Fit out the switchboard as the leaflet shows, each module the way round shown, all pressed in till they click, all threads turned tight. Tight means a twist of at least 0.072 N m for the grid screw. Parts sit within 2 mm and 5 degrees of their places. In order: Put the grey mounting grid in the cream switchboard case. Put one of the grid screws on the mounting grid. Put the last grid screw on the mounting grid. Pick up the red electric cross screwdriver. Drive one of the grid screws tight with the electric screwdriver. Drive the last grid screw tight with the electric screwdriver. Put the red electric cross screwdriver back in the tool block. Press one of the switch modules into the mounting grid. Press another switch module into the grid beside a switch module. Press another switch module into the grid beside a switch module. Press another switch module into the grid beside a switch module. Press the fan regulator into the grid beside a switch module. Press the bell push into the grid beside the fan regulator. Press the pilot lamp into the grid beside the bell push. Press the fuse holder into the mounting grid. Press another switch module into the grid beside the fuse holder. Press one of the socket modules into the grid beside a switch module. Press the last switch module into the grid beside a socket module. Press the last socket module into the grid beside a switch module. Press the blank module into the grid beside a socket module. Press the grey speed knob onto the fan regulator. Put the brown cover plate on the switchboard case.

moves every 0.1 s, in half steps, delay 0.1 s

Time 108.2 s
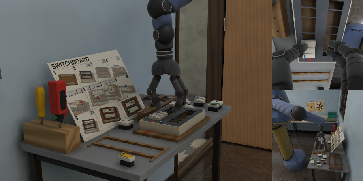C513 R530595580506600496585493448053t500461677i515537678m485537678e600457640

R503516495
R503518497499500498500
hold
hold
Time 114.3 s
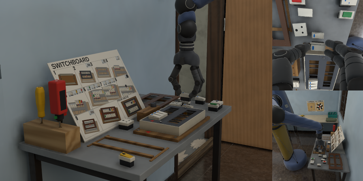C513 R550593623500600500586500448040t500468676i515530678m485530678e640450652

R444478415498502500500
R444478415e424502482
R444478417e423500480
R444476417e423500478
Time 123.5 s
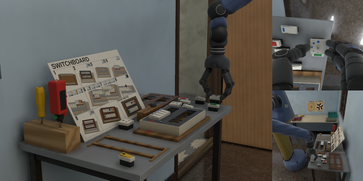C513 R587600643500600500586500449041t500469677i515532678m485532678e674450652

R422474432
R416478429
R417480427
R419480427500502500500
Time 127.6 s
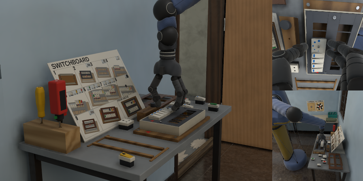C513 R530596596499600501585501448053t500461677i515536678m485537678e610456644

R469504517506500510500e496500499
R483510510503500505500e491506496
R493514503
R498514500501500502500
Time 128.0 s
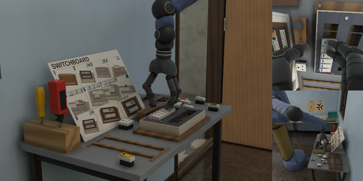C513 R524596600494600504585508448053t500461677i515536678m485537678e609455644

R500516498
Ri500500501
Rm500500501
hold
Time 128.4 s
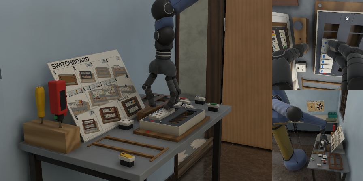C513 R523597600494600504585507448053t500461677i515537677m485537677e609456643

R500508498
R500488498i500500502m500500502
R499464494
R495452478i500499500
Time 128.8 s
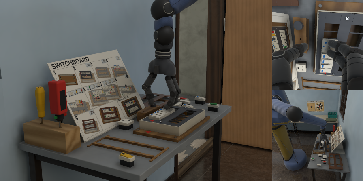C513 R523597600494600504585507448054t500461677i515537678m485537678e609456643

R491456459502502500500m500499499
R481476432e451496480
R473496407499502498500m500500499e429508469
R469508396499504498500e422516463
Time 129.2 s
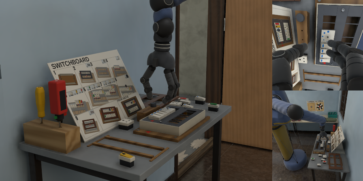C513 R521589595493600505585509447053t500461677i515537678m485537679e605452642

R468510392499504498500
R470506392499504498500
R470506392499502498500
R470506392499502498500
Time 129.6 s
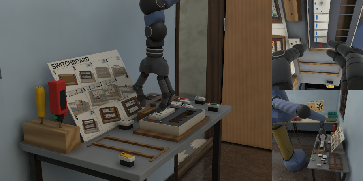C513 R514591570495600504583506445053t500461677i515536678m485537678e588456633

R470506392499504498500e421518442
R468508392499504498500
R469508390499502498500
R471508390499502498500
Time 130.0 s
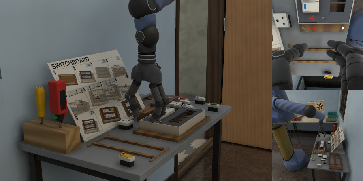C513 R507593546497600503582504443053t500461677i515536678m485537678e570461620

R470506392498504500500
R470506394498504500500e439522430
R470508394499502498500e438522424
R470508394499502498500e442522423
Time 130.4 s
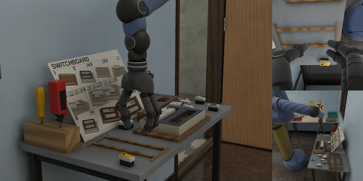C513 R501595526498600502581502441053t500461677i515536678m485537678e555466604

R472506401498502500500e451522429
R479502423498502500500e464516444
R486502445
R492500471
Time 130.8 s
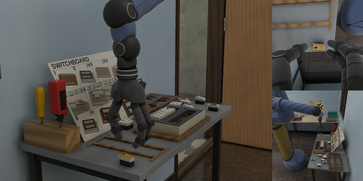C513 R494597503500600501580500439053t500461677i515536678m485537678e544470588

hold
hold
hold
hold
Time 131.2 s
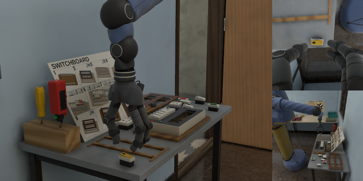C513 R493597500500600500580500439053t500461677i515536678m485537678e542471586

hold
R500522500
R500544502500498500500
R500546500
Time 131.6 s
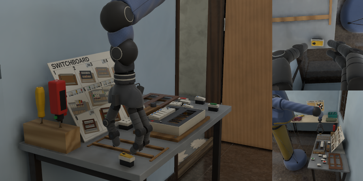C513 R493599500500600500580500439053t500461677i515536678m485537678e542472586

R500534500
R502518499
hold
hold
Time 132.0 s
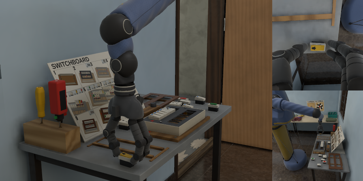C513 R493607500501600500580500440053t500461677i515536678m485537678e543477584

R500498498
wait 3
R500498498
hold
hold
Rt500506500i500495500m500495500
hold
Ri500495500
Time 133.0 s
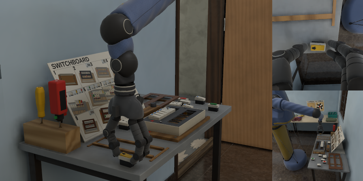C513 R493607500500600500580500440052t500462677i515536678m485537678e543477584

Rt500506500i500495500m500495500
Rt500506500i500495500m500495500
Rt500501500i500499500m500499500
Rt500503498i500498499m500498499
Rt500506498i500495499m500496499
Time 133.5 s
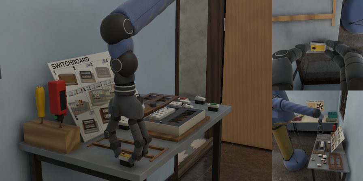C513 R493607500500600500580500440042t500468677i515531679m485532678e543477584

Rt500509497i500493498m500494498
hold
R502486500
R503466505t500508498
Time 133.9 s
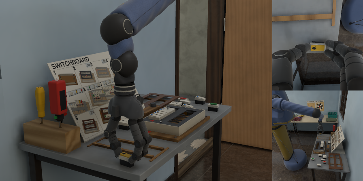C513 R493607500500600500580500440040t500469676i515530678m485531678e543477584

R509458521m500494499
R520464546500498500500
R531474569e537472562
R537478587500498500500
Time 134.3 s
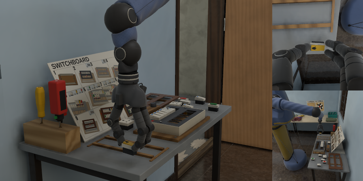C513 R496600508500600500581500441040t500469676i515530678m485531678e546473591

R539482594
R541484596500498498500
R541484596500496498500
R541484596e566474569
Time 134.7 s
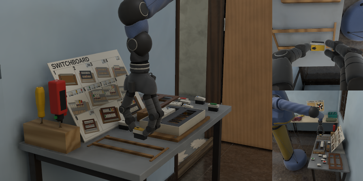C513 R505596529500600500582500442040t500469676i515530678m485531678e558467608

R541484596
R541484596500498500500
R541484596
R541484596502498499500e571476554
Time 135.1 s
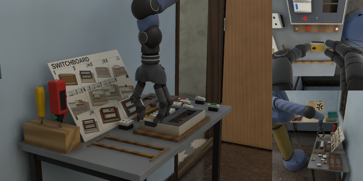C513 R512593548500600500582500443040t500469676i515530678m485531678e574462623

R541484596502498499500e572474550
R539482594500498500500e579474550
R539482596500498500500
R543482597
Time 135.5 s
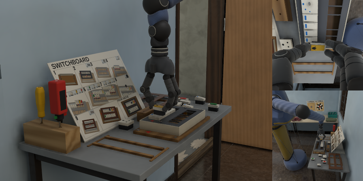C513 R522590572500600500583500445040t500469676i515530678m485531678e591456635

R543482597500498498500
R541482596502496499500
R537488587e568486526
R530496573e555490519
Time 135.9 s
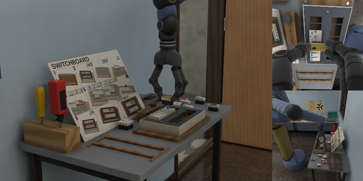C513 R530587591500600500584500446040t500469676i515530678m485531678e609452644

R521510550500500500500e540498514
R512524526
R506524510
hold
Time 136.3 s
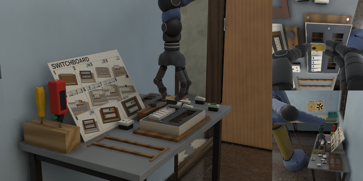C513 R535590603500600500585499447040t500469676i515530678m485531678e618451647

R501500496
hold
hold
hold
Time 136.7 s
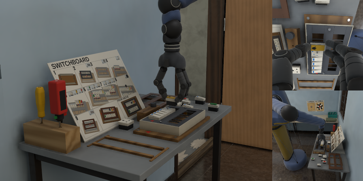C513 R535591603500600500585500447040t500469676i515530678m485531678e618452647

R500508498
R500518498500498500500
R500524498
R500524498
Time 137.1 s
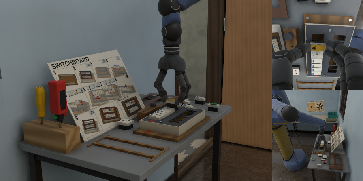C513 R535594603501600500585499447040t500469676i515530678m485531678e617453647

R500522498
R501518496
R503510497
hold
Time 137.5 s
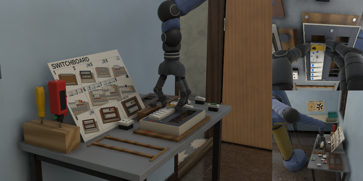C513 R535599603501600500585499447040t500469676i515530678m485531678e616457646

hold
Rt500506499i500495499m500496499
Rt500502500i500498500m500498500
Rt500499500i500501500m500501500
Rt500498500i500502500m500502500
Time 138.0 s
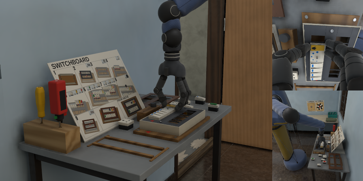C513 R535600603500600500585500447040t500468677i515530678m485531678e616457646

Rt500497500i500504500m500504500
Rt500496500i500505500m500505500
Rt500496500i500505500m500504500
hold
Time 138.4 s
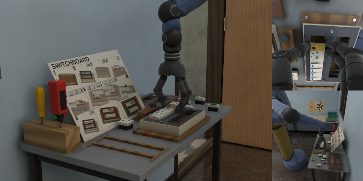C513 R535600603500600500585500447045t500466677i515533678m485534678e616457646

Rt500498500
hold
R500494498
R500482498
R503468495
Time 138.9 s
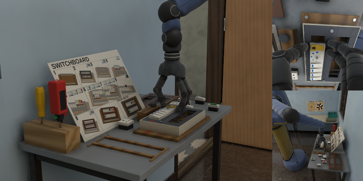C513 R535599603500600500585500447053t500462677i515537678m485537678e616457646

R515472487499500498500
R527486482496500493500e500494500
R532494477494500490500e498496500
R530498476494500490500
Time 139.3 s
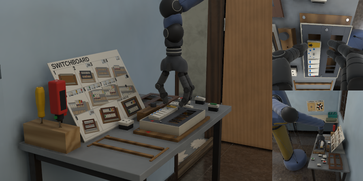C513 R537595602502600499585498447053t500462677i515537678m485537678e618454647

R522504485
R510510492499500496500
R503514497
R503520497
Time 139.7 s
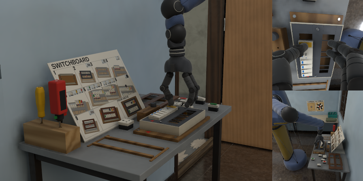C513 R542595598507600496585492448053t500461677i515537678m485537678e618455647

R505518497
R507518496
Rt500498501
hold
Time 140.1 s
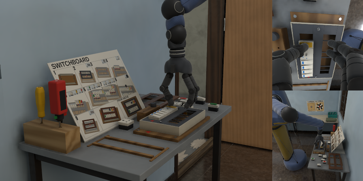C513 R542596598505600497585494447052t500463676i515537678m485537678e618455647

R507512496t500497502
R507492496
R506470499
R503458513497500497500
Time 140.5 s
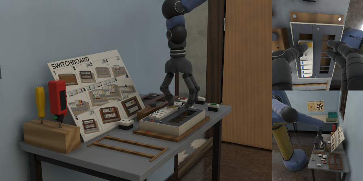C513 R543596598505600497585494447053t500462676i515537678m485537678e618455647

R505458530t500501500
R513478559502500500500e533482510
R518500580t500501499e539492509
R519512595501500502500t500501499e545496511
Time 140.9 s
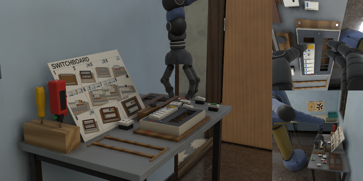C513 R544589606506600496585493448054t500460677i515537678m485537678e624450649

R517514601503500505500
R519512601
R519508603503500505500
R519512601503500505500
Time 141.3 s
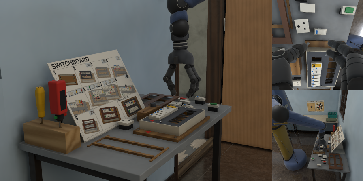C513 R548592627505600497585495448053t500461676i515537678m485537678e634450651

R519512601505500505500e526502504
R518510599
R518508591503500503500
R516508570503500503500
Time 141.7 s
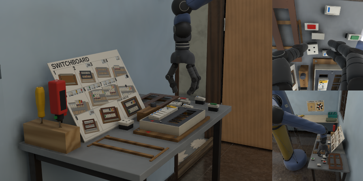C513 R551595650502600498585498448053t500461676i515537678m485537678e641450652

R509504547503500503500
R503500521
hold
R501496496
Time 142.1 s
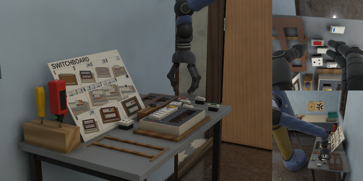C513 R553597662500600499585499448053t500461676i515537678m485537678e644451652

hold
hold
hold
R508516492500498500500
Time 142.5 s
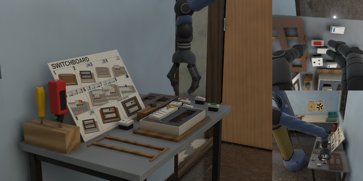C513 R553597662500600500585500448053t500461676i515537678m485537678e644451652

R511534486500496500500
R509536488
R503528495501498502500
R508516494
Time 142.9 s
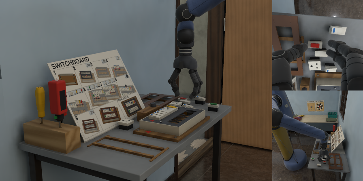C513 R555604660500600500586500449053t500461676i515537678m485537678e643454652

R510502492
R513496491500500500500
R513496491
R513496491e502496500
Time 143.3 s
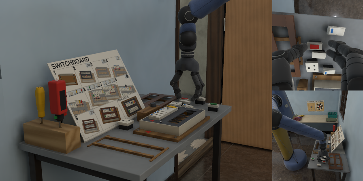C513 R557605659500600500586500450053t500461676i515537678m485537678e645455652

R510496492
R507496496
R503496497
R496490501
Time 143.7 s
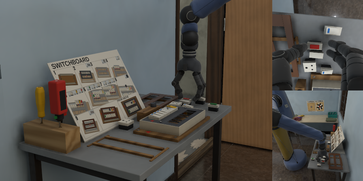C513 R559605658500600500586500450053t500461676i515537678m485537678e646454652

R488484505
hold
R496494499
hold
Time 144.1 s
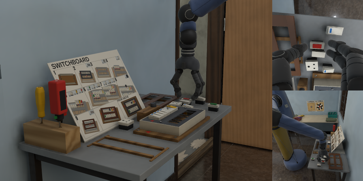C513 R557604659500600500586500450053t500461676i515537678m485537678e645453652

hold
hold
hold
R501494496
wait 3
R506494493
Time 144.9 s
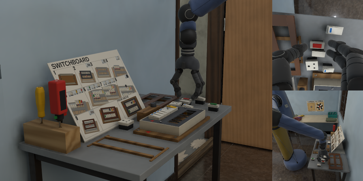C513 R557603659500600500586500450053t500461676i515537678m485537678e645453652

R511492490500502500500
R510502492
R505512495
R505510495
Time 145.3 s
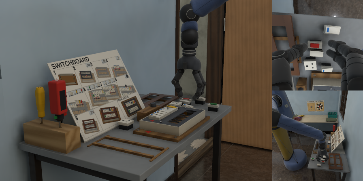C513 R558603658500600500586500449053t500461676i515537678m485537678e647453652

R508502494
hold
R503494497
R494490501
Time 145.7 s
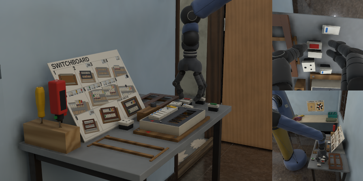C513 R560605657500600500586500449053t500461676i515537678m485537678e647454652

R488484505
hold
R498494500
hold
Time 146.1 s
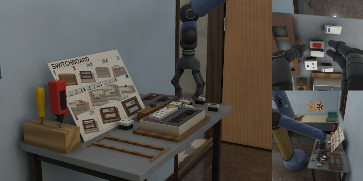C513 R558603658500600500586500449053t500461676i515537678m485537678e646453652

hold
R500510498
R498522500500498500500
R498516500
hold
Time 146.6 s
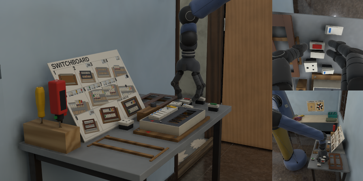C513 R558606658500600500586500450053t500461676i515537678m485537678e645455652

hold
hold
hold
Rt500504500i500495500m500496500
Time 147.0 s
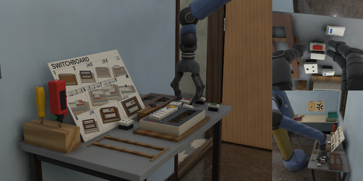C513 R557607658500600500586500450053t500461676i515537678m485537678e645455652

Rm500495500
Rt500505500i500494500
R501496496t500505500i500494500m500495500
Ri500494500m500495500
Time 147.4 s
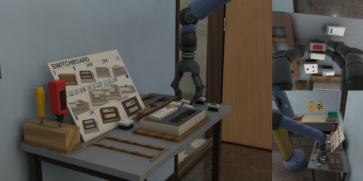C513 R557607658500600500586500450045t500465676i515533678m485533678e645455652

Rt500501500i500494500m500495500
Rt500501500i500498500m500499500
Rt500505499i500497499m500498499
Rt500509498i500496498m500497499
